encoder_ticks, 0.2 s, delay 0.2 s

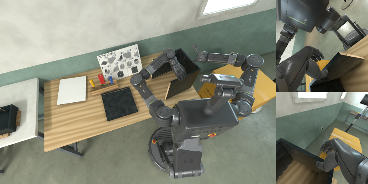R joints 106 35 -103 106 60 -95 141, 537 -181 1096, 34 16 -93, 43 -90 0, 43, tips 15 18 124, 21 76 125, 4 76 125, -12 77 122, -28 79 109. L joints 77 24 -63 90 117 -96 -99, 389 13 1092, 12 -36 -93, 95 31 0, 43, tips 15 -18 124, 22 -76 125, 4 -76 125, -13 -76 122, -27 -78 110. Torso joints 358. Base. Camera -278 386 2033, 51 -4 -86, -10 -100 -2
3249,2449,873,3251,2735,965,3652,43,15,18,124,21,76,125,4,76,125,-12,77,122,-28,79,109,2919,2321,1335,3075,3382,957,921,43,15,-18,124,22,-76,125,4,-76,125,-13,-76,122,-27,-78,110,358,0,0,2048

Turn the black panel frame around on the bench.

3241,2447,870,3249,2727,969,3657,42,15,20,124,21,76,125,4,76,125,-12,74,122,-28,76,109,2911,2322,1332,3075,3376,960,915,43,15,-19,124,21,-75,125,4,-76,125,-13,-73,122,-27,-76,110,358,0,0,2048
